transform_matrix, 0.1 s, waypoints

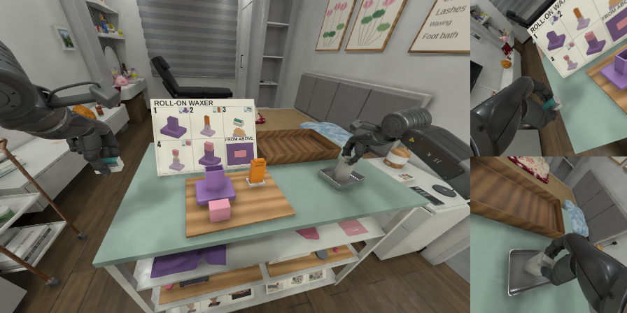R 515 -621 102, 0 0 -100, 89 -45 0, 18, tips 15 31 123, 24 64 125, 7 64 124, -10 43 56, -22 41 51. L 521 149 204, 0 0 -100, -100 4 0, 18, tips 16 -30 124, 24 -64 125, 7 -63 125, -10 -43 56, -22 -42 51. Camera 169 -29 429, 79 -27 -55, -29 -95 5
right matrix: 0.451 0.892 -0.001 0.515 0.892 -0.451 -0.002 -0.621 -0.002 0.000 -1.000 0.102; gripper: 0.018; thumb: 0.015 0.031 0.123; index: 0.024 0.064 0.125; middle: 0.007 0.064 0.124; ring: -0.010 0.043 0.056; little: -0.022 0.041 0.051
left matrix: -0.043 -0.999 -0.001 0.521 -0.999 0.043 -0.002 0.149 0.002 0.001 -1.000 0.204; gripper: 0.018; thumb: 0.016 -0.030 0.124; index: 0.024 -0.064 0.125; middle: 0.007 -0.063 0.125; ring: -0.010 -0.043 0.056; little: -0.022 -0.042 0.051

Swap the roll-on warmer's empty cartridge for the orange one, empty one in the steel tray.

right matrix: 0.451 0.893 -0.001 0.515 0.893 -0.451 -0.002 -0.621 -0.002 0.000 -1.000 0.102; gripper: 0.005; thumb: 0.015 0.030 0.123; index: 0.024 0.065 0.125; middle: 0.006 0.065 0.124; ring: -0.011 0.043 0.055; little: -0.021 0.041 0.052
left matrix: -0.043 -0.999 0.002 0.521 -0.999 0.043 0.003 0.149 -0.003 -0.002 -1.000 0.204; gripper: 0.003; thumb: 0.018 -0.055 0.115; index: 0.022 -0.052 0.121; middle: 0.006 -0.050 0.119; little: -0.021 -0.041 0.052
